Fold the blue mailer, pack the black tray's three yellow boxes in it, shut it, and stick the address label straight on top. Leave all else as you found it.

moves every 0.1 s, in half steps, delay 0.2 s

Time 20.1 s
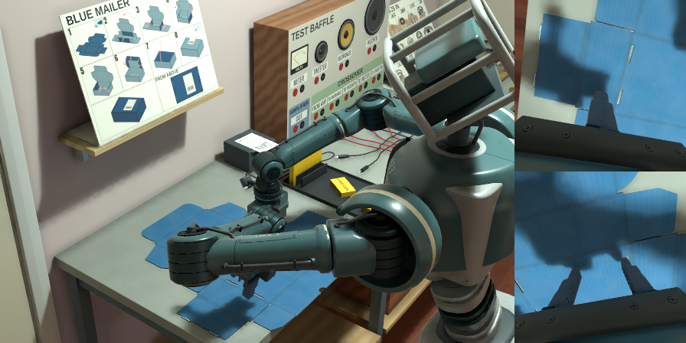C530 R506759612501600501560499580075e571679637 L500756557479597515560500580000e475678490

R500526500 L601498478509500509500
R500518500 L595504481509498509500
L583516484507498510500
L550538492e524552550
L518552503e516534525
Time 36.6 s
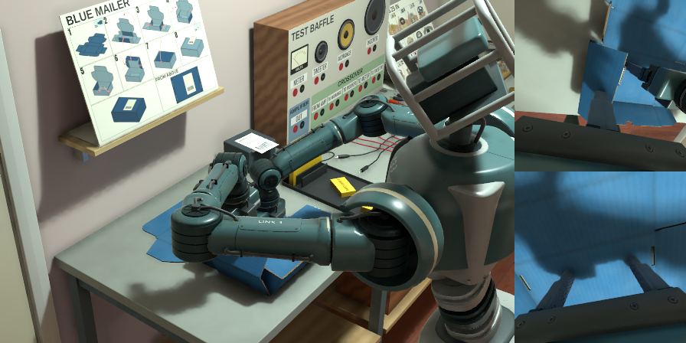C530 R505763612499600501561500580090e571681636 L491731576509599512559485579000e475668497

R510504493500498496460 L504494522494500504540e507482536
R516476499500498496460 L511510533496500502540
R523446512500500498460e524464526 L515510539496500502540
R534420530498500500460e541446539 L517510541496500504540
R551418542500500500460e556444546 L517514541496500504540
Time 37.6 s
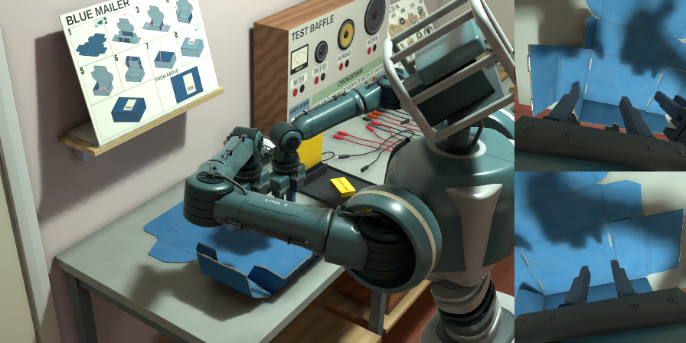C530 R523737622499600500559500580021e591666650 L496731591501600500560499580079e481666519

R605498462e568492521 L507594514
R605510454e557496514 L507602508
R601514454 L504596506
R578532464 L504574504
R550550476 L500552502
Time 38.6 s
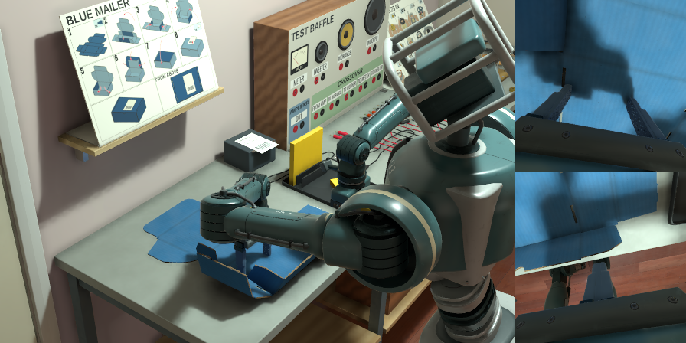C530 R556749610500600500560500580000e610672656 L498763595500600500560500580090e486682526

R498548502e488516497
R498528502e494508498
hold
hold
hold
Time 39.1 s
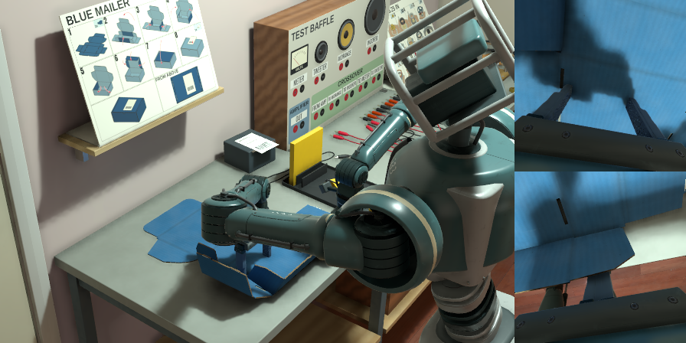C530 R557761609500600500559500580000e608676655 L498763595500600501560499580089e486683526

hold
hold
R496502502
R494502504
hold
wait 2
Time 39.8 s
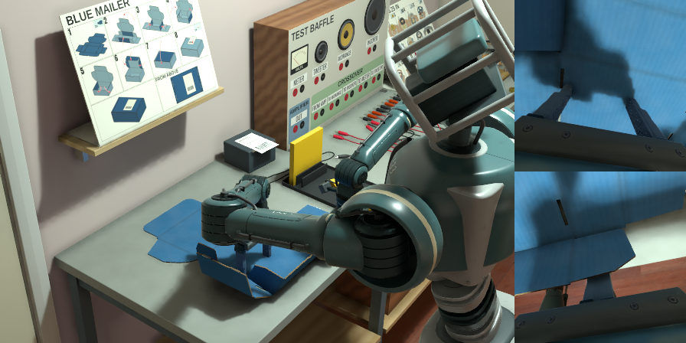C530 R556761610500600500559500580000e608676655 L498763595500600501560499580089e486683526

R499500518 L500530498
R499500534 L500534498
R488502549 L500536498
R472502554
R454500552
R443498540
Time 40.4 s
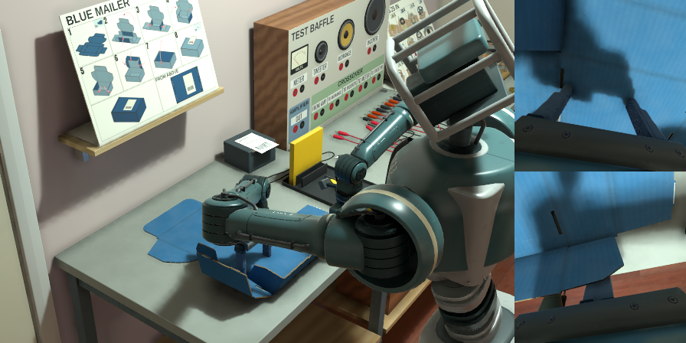C530 R555760617499600501559500580000e611675656 L498763595500600501560499580089e486683526

R434498523e455496491
R430496507e443496486
R431496489e439500483
R436498475e440502480
R449500458
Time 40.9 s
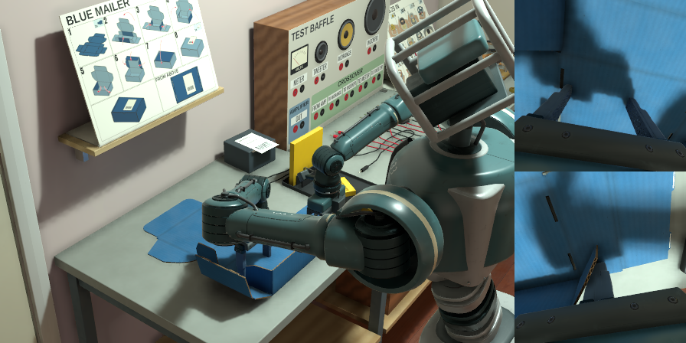C530 R540759623500600501559500580000e600675654 L498763595500600501560499580089e486683526

R462502447
R482504449
R493502462
R499500492
R502492524
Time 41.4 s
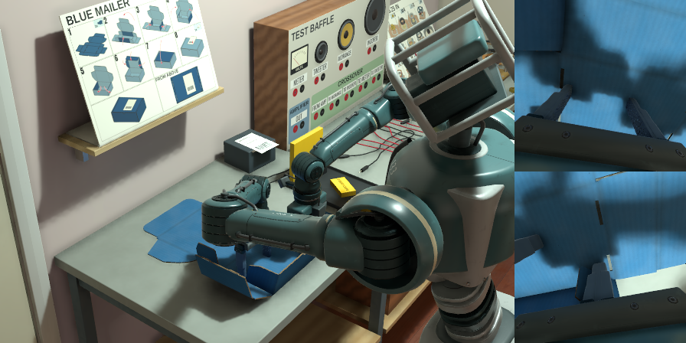C530 R531759612500600501559500580000e589676649 L498763595500600501560499580089e486683526

R512472551
R523450560
R528426552e556452522 Le506516506
R523414538498498498500
R501424544
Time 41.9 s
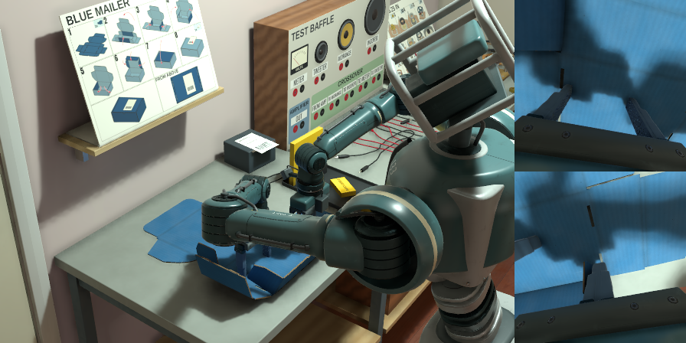C530 R535751620499600501560500580000e599670653 L498763595500600501560499580089e486683526

R478450560
R456486578
R444516586498500500500
R444542586e467522490
R446556584498500502500e465528491
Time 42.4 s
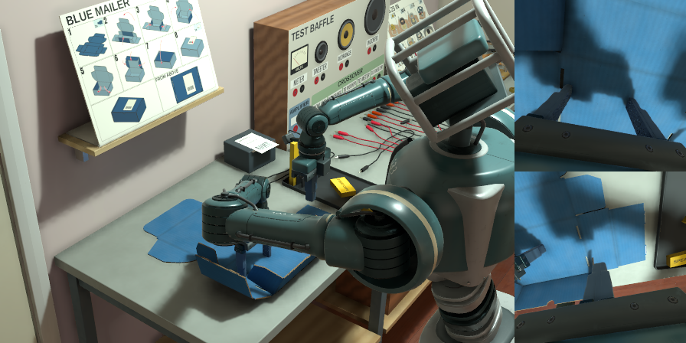C530 R532737634500600500559500581000e601667654 L498763595500600501560499580089e486683526

R450564578498500502500e461536485
R452568576498500504500e461544483
R462570559498500504500e465542483
R473568540e467538482
R484558521
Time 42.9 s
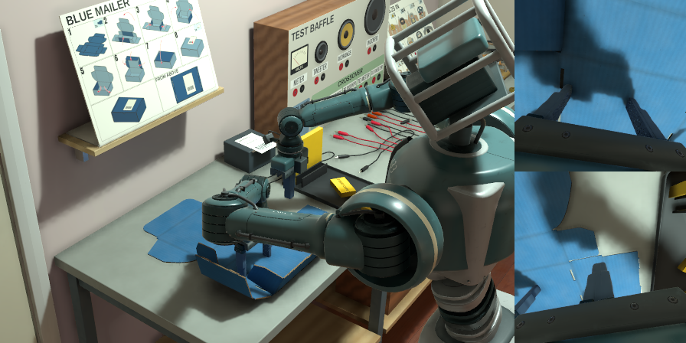C530 R520751655498600498559503581000e591676650 L498763595500600501560499580089e486683526

R493550509
R496540502
R496530500
R496518502
hold
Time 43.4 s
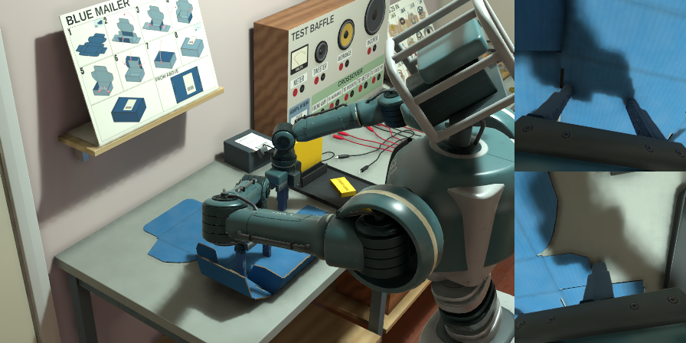C530 R518763658498600498559503581000e587682648 L498763595500600501560499580089e486683526

hold
R498510500 L500526498
R498508498 L500516498
R498508494 L500506498
R497508492 L498496498
R493506484498500500500 L493494492
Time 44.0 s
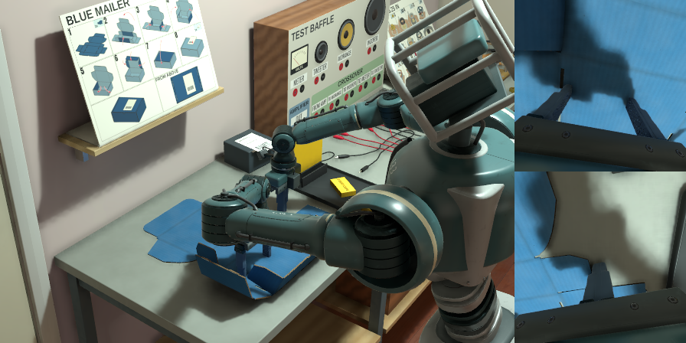C530 R518763658498600498559503581000e588682648 L498763595500600501560499580089e486683526

R486506477 L489496485
R482508469 L487500481
R484508473 L487502483
L491510489
R497506492 L496520496
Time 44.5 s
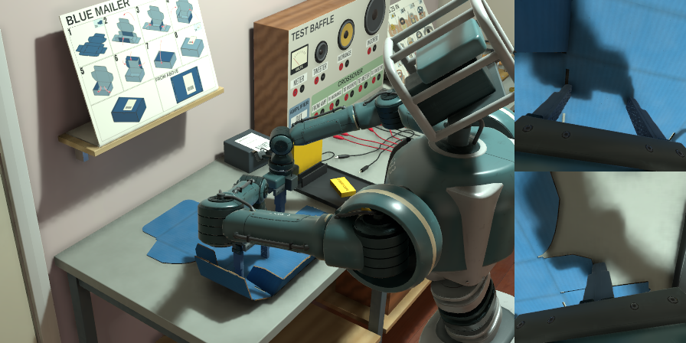C530 R515763655498600499559502580000e585682647 L496762592500600500560500580090e484682523

R502506498 L498528500
R504506502 L498534498
L498536498
hold
hold
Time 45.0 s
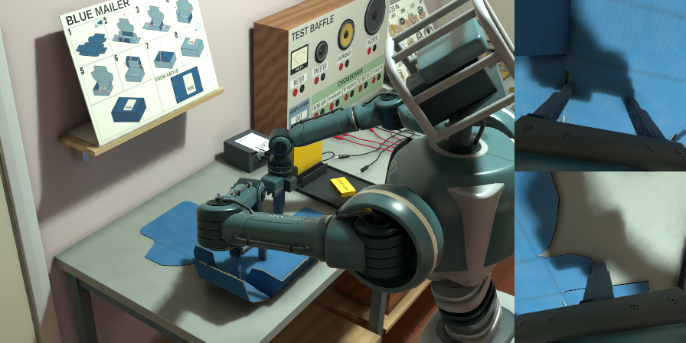C530 R515763654497600498559503581000e586682647 L495763591500600501560499580090e484683522

R498506500
R496506498
R496506496
R494502494498498498500
R494492494
R493478492
R489468489490500507500
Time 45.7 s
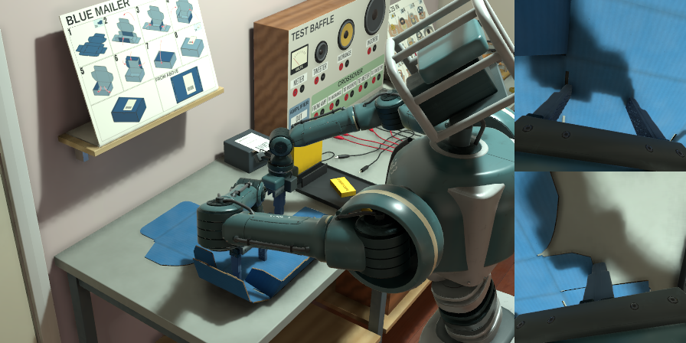C530 R515763654498600498558503581000e586682647 L495763591500600501560499580090e484683522

R487464485483500511500
R482462477477498514500
R478464470477498514500e517490509
R471470462481498511500e504490504 Le507510510
R469480456488500507500
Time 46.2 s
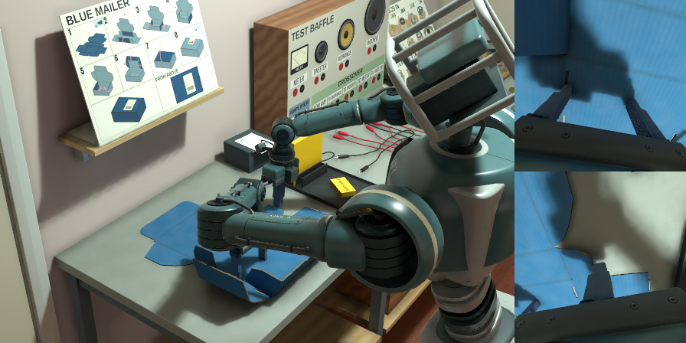C530 R514754652491599487558516580000e590679649 L495763591500600501560499580090e484683522

R464494449
R462504453
R460510453
R460516453
R462530453
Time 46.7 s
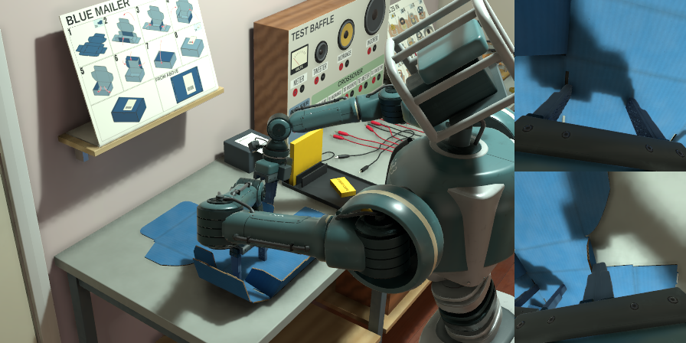C530 R505750639486597481557523579000e585679647 L495763591500600501560499580090e484682523

R469542460
R478544472
R485538483e481514483
R494512496e496498496
R503482508e509484509
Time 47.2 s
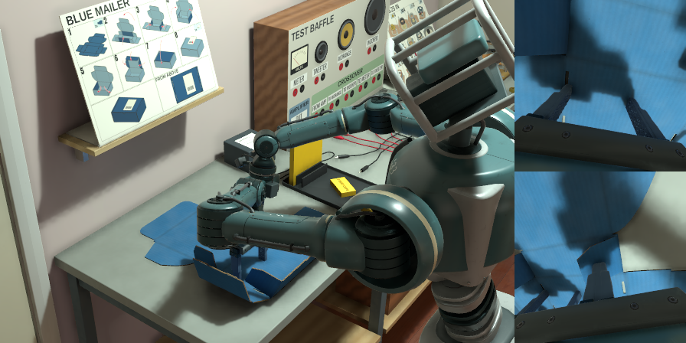C530 R498758630486597481557524579000e577684641 L495763591500600501560499580090e484682523

R513448519502500498500e520466521
R522428526504498496500e526454524
R539428537506500496500e545452533
R558444548506500496500e559456538
R576472554508500493500
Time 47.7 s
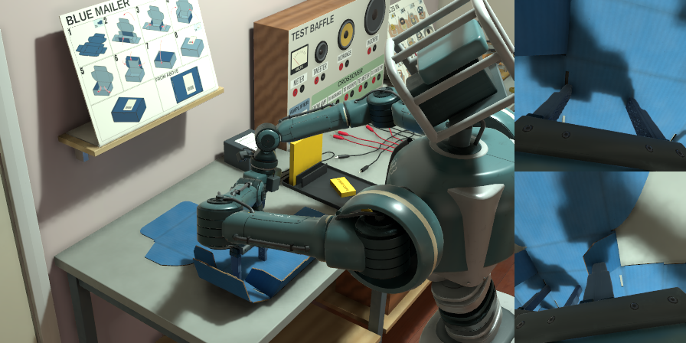C530 R502747633487598483557521580000e583675646 L495763591500600501560499580090e484682523

R585490558507500491500
R590512555507500491500
R590524551508500493500
R589536543506500494500
R589542539506500494500
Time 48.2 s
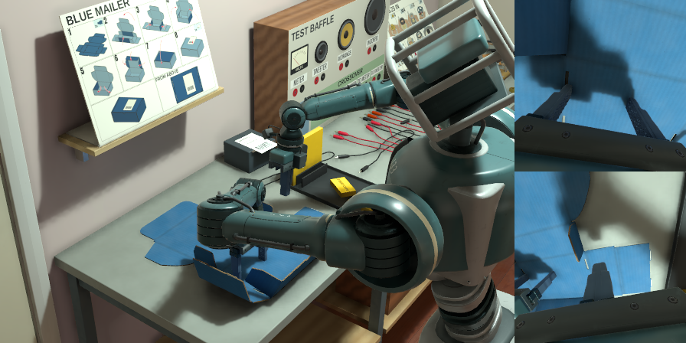C530 R526743647492599491558512581000e602671654 L495763591500600501560499580090e484682523

R589546539506500494500e569502511 Le504516506
R585548536508500493500
R564552529
R542556519504500496500
R519552511
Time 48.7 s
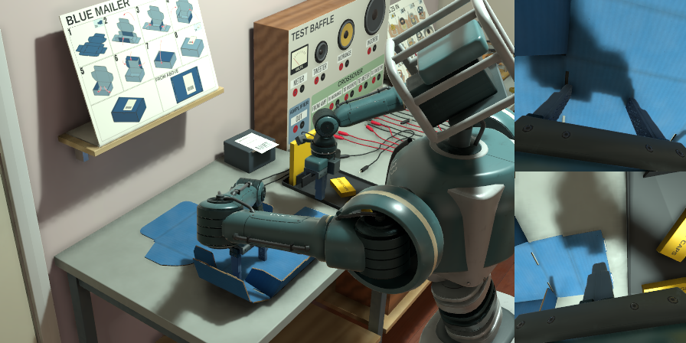C530 R548754655497600497558505581000e620673657 L495763591500600501560499580090e484682523

R504544504
R496534502
R496526500
R496516502
hold
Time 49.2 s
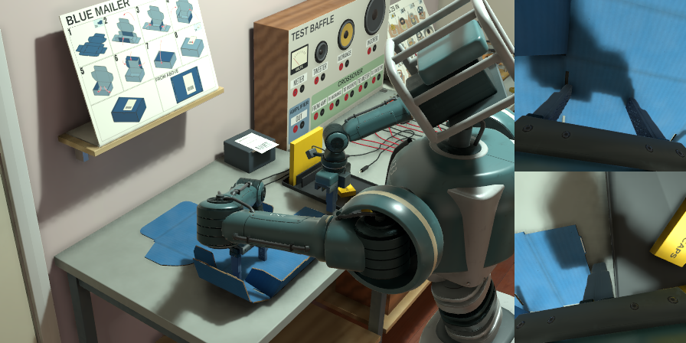C530 R551763656498600498558503581000e619677657 L495763591500600501560499580090e484682523

hold
R494508498
R491506493
R487506487
R487502485
R489492489
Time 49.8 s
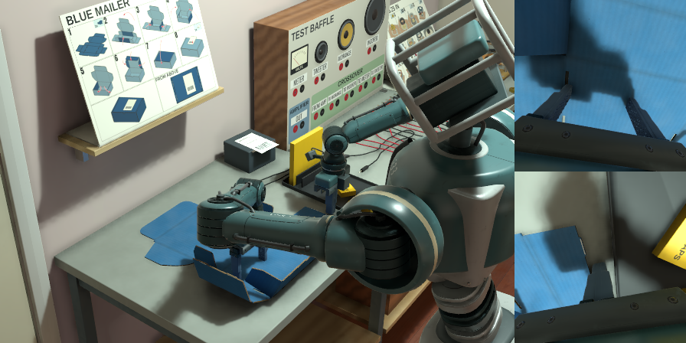C530 R550763655498600498558503581000e618677657 L495763591500600501560499580090e484682523

R492480495496500500500
R489468491490500505500
R485464487487500509500
R483462481481498513500e516488501
R478464476479498514500 Le506518506
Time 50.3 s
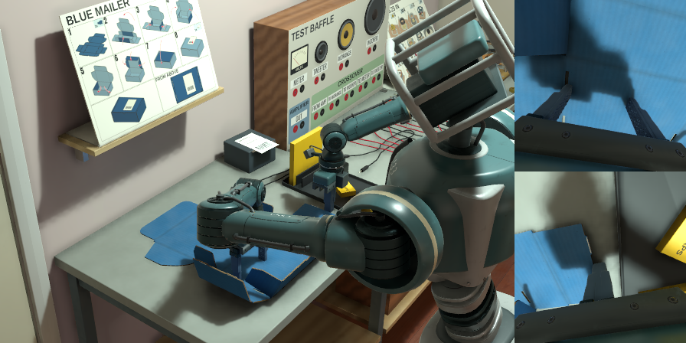C530 R549758654496600495559506581000e620676657 L495763591500600501560499580090e484682523

R474470470481500513500
R471476466483500511500e500498500
R467482456
R464494453
R462500451
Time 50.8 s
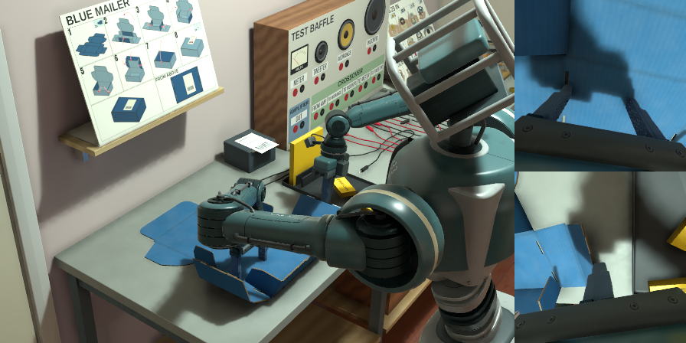C530 R545749648487597482557523579000e623673657 L495763591500600501560499580090e484682523

R463498455
R465482457
R467472458
R467472458e464484497
R465478455
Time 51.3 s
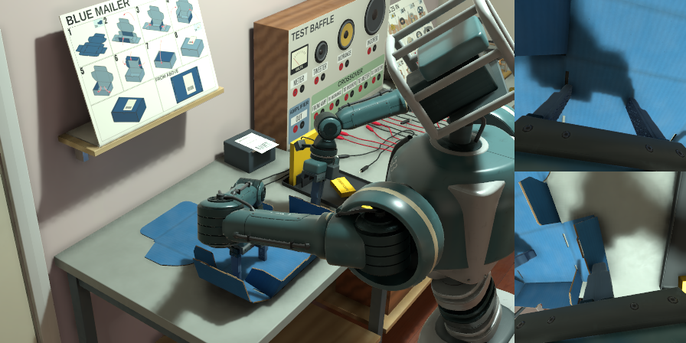C530 R536746636486597481557524579000e615673657 L495763591500600501560499580090e484682523

R462486453
R462494451
R460504451
R462512453
R469518460
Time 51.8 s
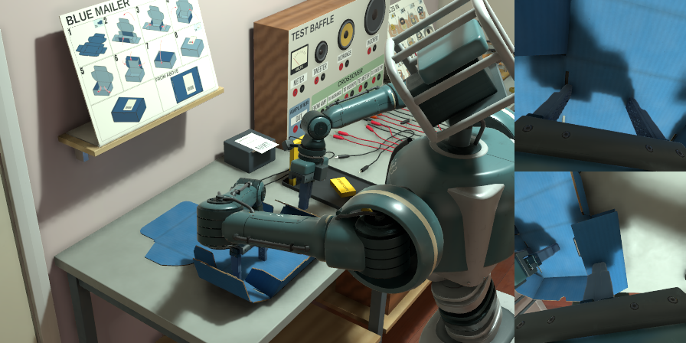C530 R527740624485597481557524579000e604671655 L495763591500600501560499580090e484682523

R478520472500500498500e465500489
R491510493502500498500e486496495
R505498512502500496500e502492502
R516482529504500496500
R523470536506500494500
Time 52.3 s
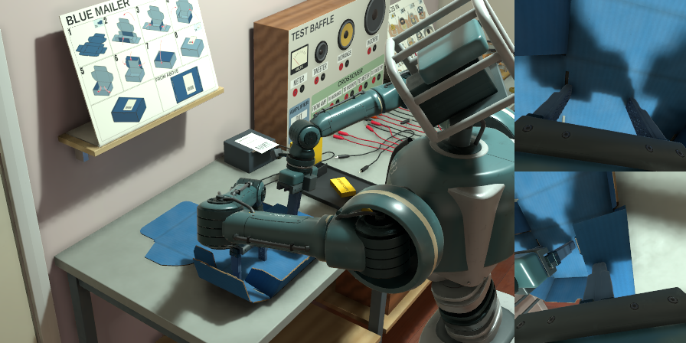C530 R522741617486597482557523579000e598671653 L495763591500600501560499580090e484682523

R521458537510500493500
R516452531509500491500
R510446523511500491500
R505448518511498491540
R499466512510494493540
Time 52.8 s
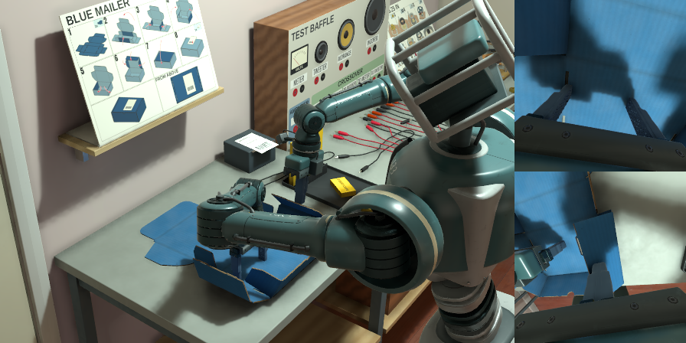C530 R528731624491599488558515580000e602664654 L495763591500600501560499580090e484682522

R493488511504488496540
R489500515502476498540
R486500523504464498540e488494495
R480500530506452498540e483492493
R474500534508442497540e477496492
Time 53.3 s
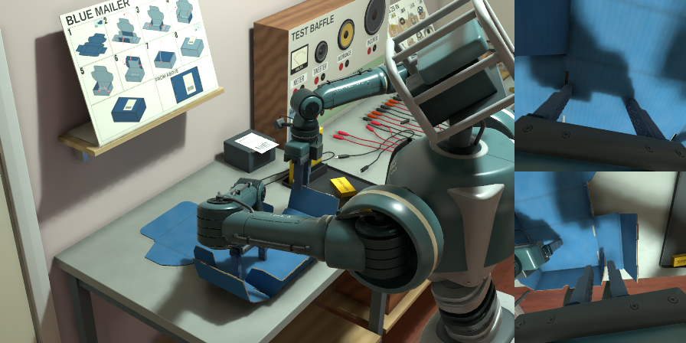C530 R527724627496600494548507588033e599661653 L495763591500600501560499580090e484682522

R469506536506434498540e473500490
R464510533504432498540
R464514527500432496540
R461516521494432496535
R459520519490434497500
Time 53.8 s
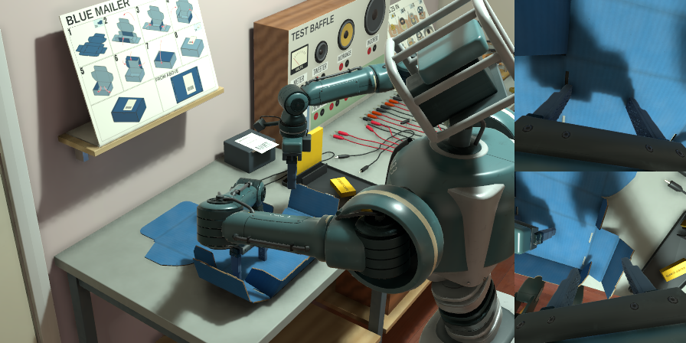C530 R521725635500600499495501600078e592661650 L495763591500600501560499580090e484682523

R457522517490434497500
R457522517492434497500
R459522515492436497500e450512470
R463520515492446497500
R469516512494456496500
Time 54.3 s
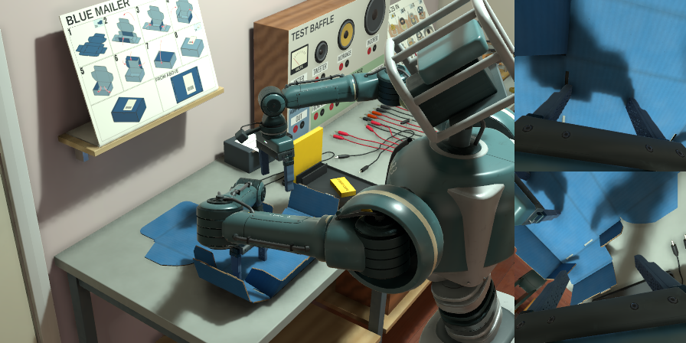C530 R511729639507600493441509580108e580667644 L495763591500600501560499580090e484682523

R479514510496468498500
R486510507498480500500
hold
R494504502500498500500
hold
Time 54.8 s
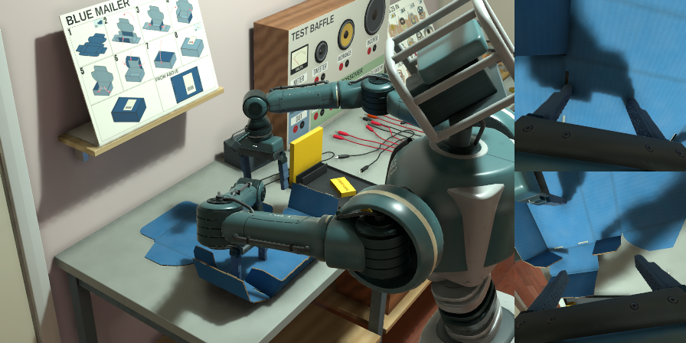C530 R506732641511599492420514558108e574669640 L495763591500600501560499580090e484682523

hold
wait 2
R496506504
R496508506
hold
hold
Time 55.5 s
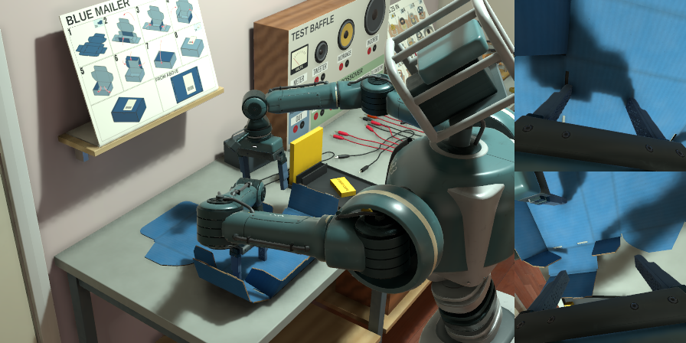C530 R506732641511599492420514558108e574669640 L495763591500600501560499580090e484682523

hold
R496518500
R496538500 L498538498
R496566500
R498584498
R498582496
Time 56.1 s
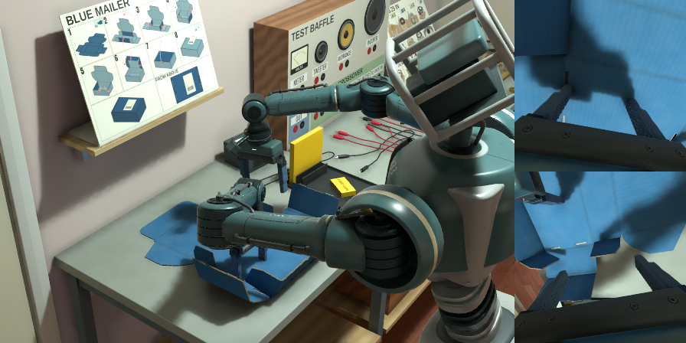C530 R506739641511599492420514558108e573673639 L495763591500600501560499580090e484682523

R500564496e498526494
R506542496e502512502
R514528493
R517514491
R517504489
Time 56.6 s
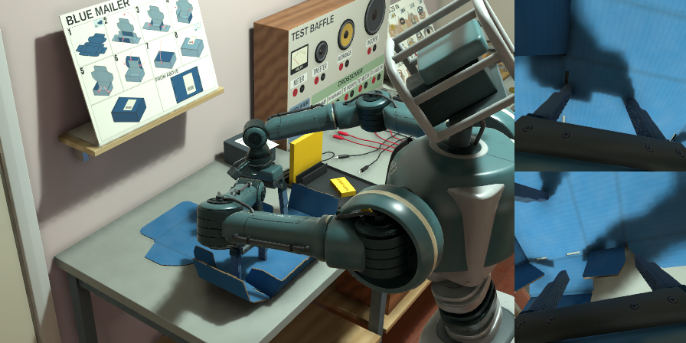C530 R507752639511599492419514558108e573679639 L495763591500600501560499580090e484682523

R519488489
R523478484
R531476480
R534480477
R538482475
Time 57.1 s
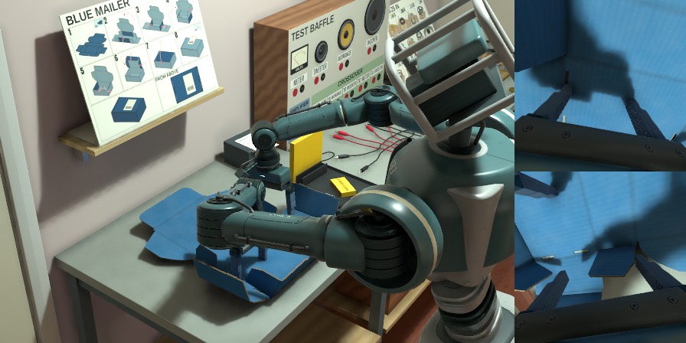C530 R512749636509599493419511558110e580676644 L495763591500600501560499580090e484682522

R540486473
R542492471495498492500e523486514
R542498473495498490500
R544506473493500488500
R542512473493500488500 L498538498
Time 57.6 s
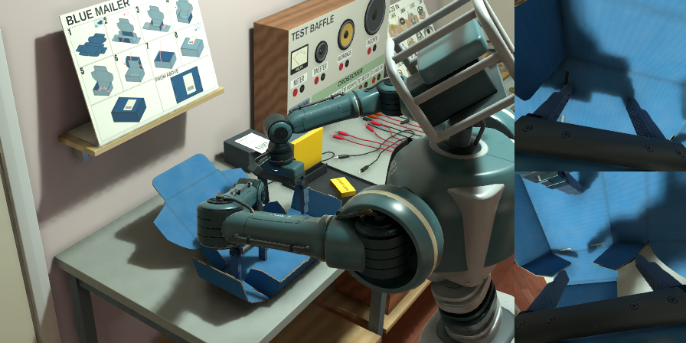C530 R521742629509599493419511558109e587672649 L495763591500600501560499580090e484682523

R540518475
R533522482495500490500
R521522490
R510520497
hold
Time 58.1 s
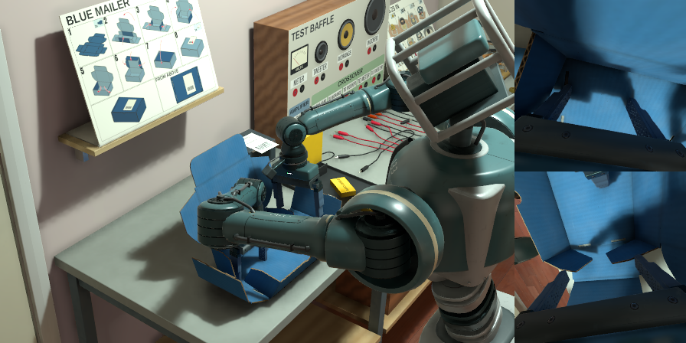C530 R529742624511599491419514558108e592672651 L495763591500600501560499580090e484682523

hold
R500522502500502498496 L498524498
R498524500504504502500 L498510498
R498526500506504506500 L498492498
R498526498506504506500 L498470498498498500460
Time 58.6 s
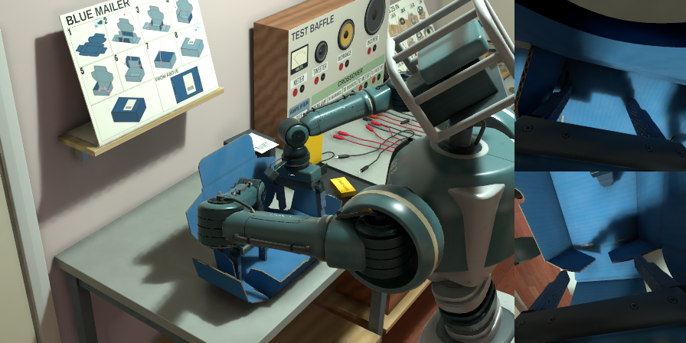C530 R528743624508599493420511559103e593672651 L495763591500600501560499580090e484682522

L502442498500500500460
R504522498500500496500 L508424495500500500460
R504522498 L514410493498500500460e491442491
L516400493498500500460
L515392491500502500460
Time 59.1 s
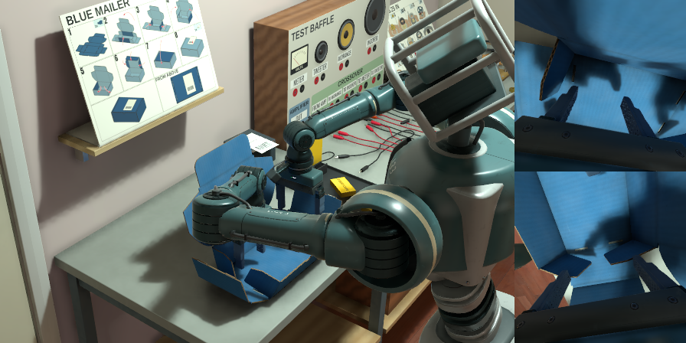C530 R527744624502600498421503561103e594671652 L497750590500600501560499580062e482674520

L511398485500502500461
L489420465502500498500
L465450440506500494500
L444480422507500491500e474496390
L436498417509500491500e481504385
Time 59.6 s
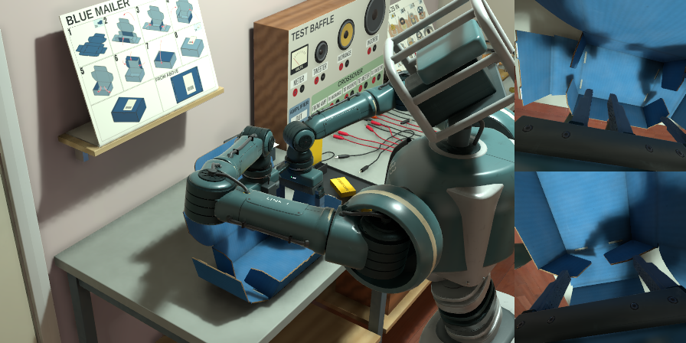C530 R527744624502600498421503561103e594671652 L497724582501600503560497580012e478663509

Re492504497 L433510415509500491500e489514382
L433512413509500491500e498520388
L433510415509500491500e506518395
L434516417509500491500e514514399
L445536430509502491500
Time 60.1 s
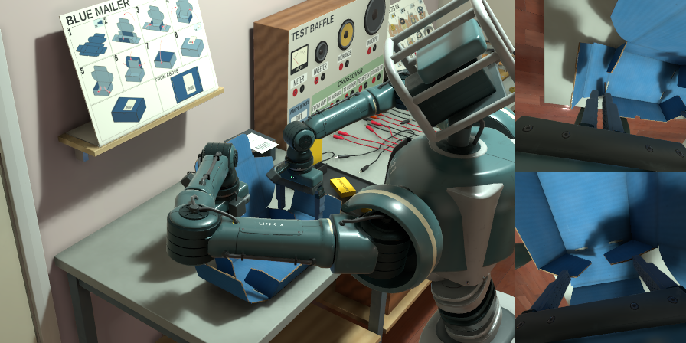C530 R527744624502600498421503561103e593670651 L480725560509599512560485579009e476666479

L456556447509500491500
L474578468509500491500
L487592485508500493500
L494594494506500494500
L496592498506500496500e500530506
